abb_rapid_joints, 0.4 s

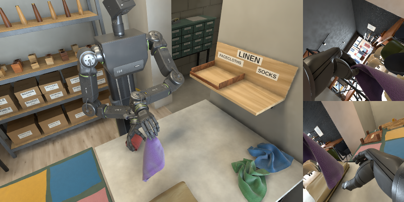R joints 0 15 -45 106 -60 -81 158, 479 -138 187, 92 12 -38, 13 -99 0, 65, tips 12 0 104, 18 78 106, 3 78 105, -10 79 102, -23 78 91. L joints 57 -1 -74 83 -25 -69 62, 619 -132 367, 75 4 -66, -64 30 -71, 3, tips 13 -34 103, 17 -49 105, 4 -51 106, -11 -44 102, -23 -45 91. Torso joints 847. Base. Camera 1081 -342 907, -73 36 -58, 49 87 -8
T_ROB_R: MoveAbsJ [0.3,15.3,-44.5,105.8,-60.3,-80.5,157.9], vmax, fine, tool0;
T_ROB_R: g_MoveTo 65.4;
T_ROB_R: Set_thumb [12.2,0.1,104.4];
T_ROB_R: Set_index [17.8,78.0,105.5];
T_ROB_R: Set_middle [3.2,78.1,105.4];
T_ROB_R: Set_ring [-10.4,78.9,102.3];
T_ROB_R: Set_little [-22.7,77.5,90.7];
T_ROB_L: MoveAbsJ [56.8,-0.7,-73.8,83.3,-25.2,-68.7,62.2], vmax, fine, tool0;
T_ROB_L: g_MoveTo 2.9;
T_ROB_L: Set_thumb [13.2,-34.2,103.0];
T_ROB_L: Set_index [17.3,-49.0,105.5];
T_ROB_L: Set_middle [3.6,-50.5,105.6];
T_ROB_L: Set_ring [-10.7,-44.2,101.9];
T_ROB_L: Set_little [-23.5,-45.5,91.3];
Set_torso [846.6];
Set_base [0.0,0.0,0.0];

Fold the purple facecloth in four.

T_ROB_R: g_MoveTo 65.3;
T_ROB_R: Set_thumb [12.3,0.9,104.4];
T_ROB_R: Set_index [17.8,78.1,105.5];
T_ROB_R: Set_middle [3.2,78.2,105.4];
T_ROB_R: Set_ring [-10.3,78.2,102.2];
T_ROB_R: Set_little [-23.2,80.0,89.6];
T_ROB_L: MoveAbsJ [61.5,2.1,-76.7,82.9,-18.0,-63.4,49.8], vmax, fine, tool0;
T_ROB_L: g_MoveTo 0.1;
T_ROB_L: Set_thumb [14.1,-43.3,99.5];
T_ROB_L: Set_index [16.8,-42.3,103.3];
T_ROB_L: Set_middle [3.9,-46.0,103.6];
T_ROB_L: Set_ring [-10.7,-44.7,101.6];
Set_base [0.2,0.1,0.0];
